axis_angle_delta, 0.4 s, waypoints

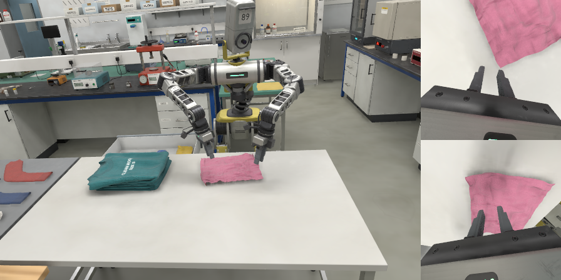R 538 -129 916, 1 20 -98, -88 -46 -10, 28. L 601 90 917, 2 -22 -97, -84 52 -14, 29. Base. Camera 1770 46 1571, -90 -12 -42, -9 99 -8

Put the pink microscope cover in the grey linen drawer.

right position: -10.5 5.1 2.7; rotation: -0.29 0.02 0.96 28.0; gripper: 3.4
left position: -2.3 -2.5 2.7; rotation: 0.28 -0.02 -0.96 26.2; gripper: 3.5
base: 0.0 0.0 0.0
